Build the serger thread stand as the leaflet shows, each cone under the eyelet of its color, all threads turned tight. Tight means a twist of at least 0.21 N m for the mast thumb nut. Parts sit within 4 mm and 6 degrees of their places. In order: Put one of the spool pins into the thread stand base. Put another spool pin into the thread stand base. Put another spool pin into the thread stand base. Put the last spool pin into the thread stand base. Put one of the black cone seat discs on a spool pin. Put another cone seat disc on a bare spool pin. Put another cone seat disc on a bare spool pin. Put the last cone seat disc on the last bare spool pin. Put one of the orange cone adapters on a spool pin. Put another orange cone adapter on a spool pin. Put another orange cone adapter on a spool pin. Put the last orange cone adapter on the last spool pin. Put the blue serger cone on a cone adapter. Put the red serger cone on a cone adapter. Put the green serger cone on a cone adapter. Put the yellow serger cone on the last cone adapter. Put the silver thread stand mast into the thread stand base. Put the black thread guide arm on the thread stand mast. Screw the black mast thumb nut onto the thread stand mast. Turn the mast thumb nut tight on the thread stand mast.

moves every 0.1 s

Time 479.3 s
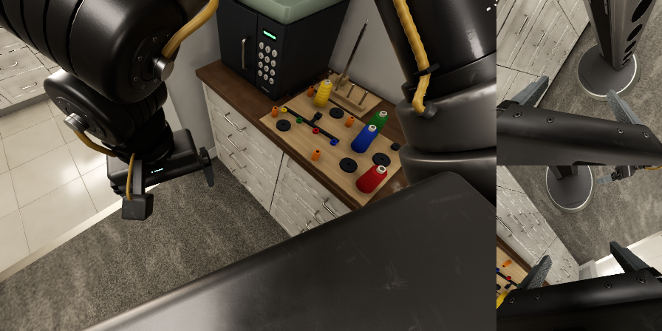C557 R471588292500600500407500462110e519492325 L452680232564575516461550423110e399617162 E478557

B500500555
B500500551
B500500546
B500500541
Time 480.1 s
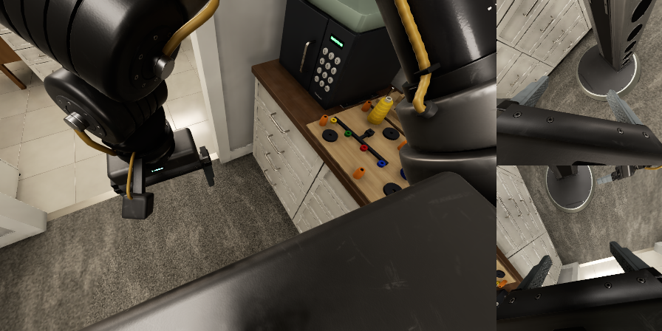C557 R471587292500600500407500462110e519492325 L452680232564575516461550423110e399617162 E478557

L501500501 B500500514
R501500500 B500500508
B502500502
B509500499
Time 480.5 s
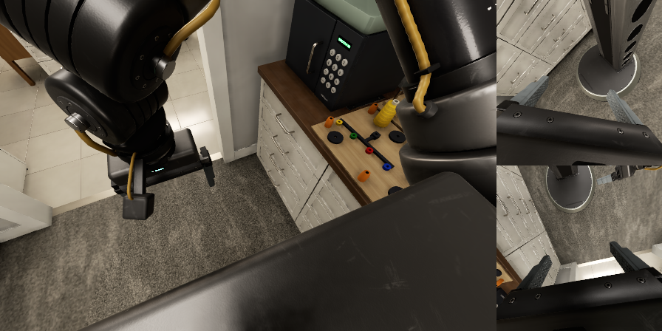C557 R471587292500600500407500462110e519492325 L452680232564575516461550423110e399617162 E478557

B520500499
B532500500
B542500500
B550500500
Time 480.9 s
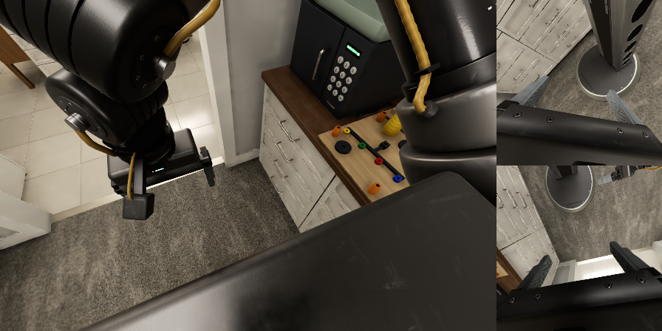C557 R471587292500600500407500462110e520492323 L452680232564575517461550423110e400617160 E478557

B557500500
B563500500
B564500500
B564500500
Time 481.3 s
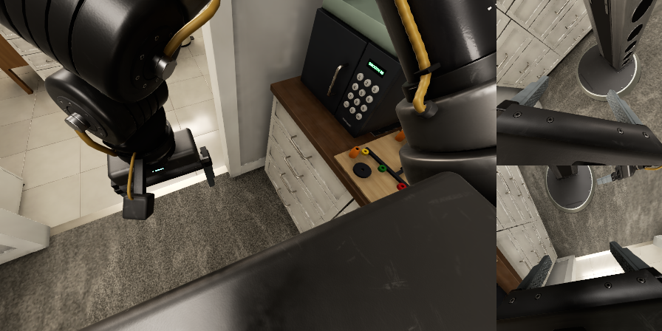C557 R471587292500600500407500462110e520492322 L452680232564575516461550423110e400617159 E478557

B561500500
B556500500
B549500500
B540500500
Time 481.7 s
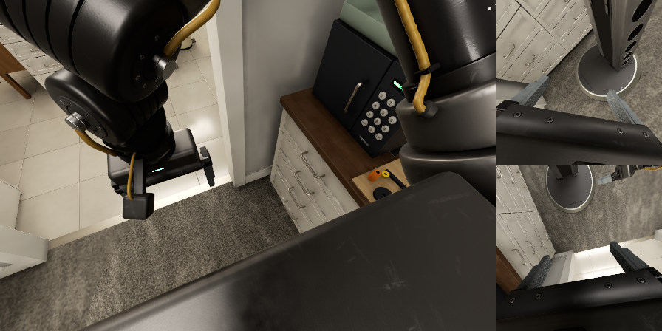C557 R472588292500600500407500462110e520492322 L452680232564575516461550423110e400617159 E478557

B530500500
L501499498501500500500 B519500500
B507500499
B502500496
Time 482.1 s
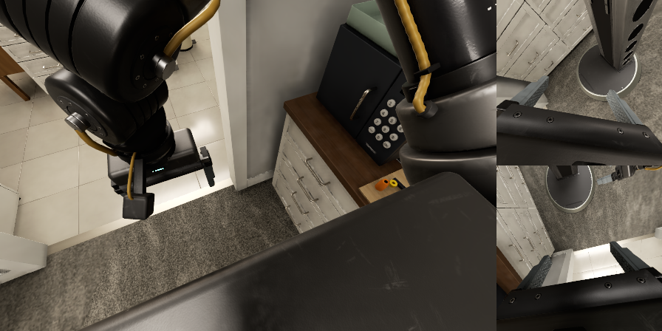C557 R472588292500600500407500462110e519492324 L452680232565575516461550423110e400617161 E478557

B502500490
B504500482
B507500474
R500501504 B509500467
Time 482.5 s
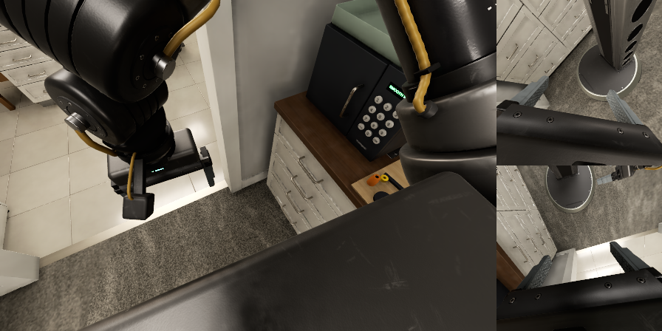C557 R471587292500600500407500462110e518492325 L452680232565575517461551423110e400617160 E478557

B511500461
B512499455
B514499449
B516499445
